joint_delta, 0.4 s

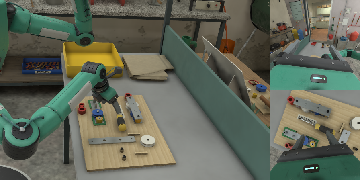R joints 66 21 -68 99 -120 77 19, 625 39 933, 30 39 -87, 78 -62 -1, 78. L joints 68 33 -13 127 -112 77 11, 521 144 1378, 68 -73 -7, -73 -65 -22, 110. Torso joints 614. Camera 788 -1147 1665, -5 88 -48, 99 12 11

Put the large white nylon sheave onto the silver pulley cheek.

R518509521380511467447500
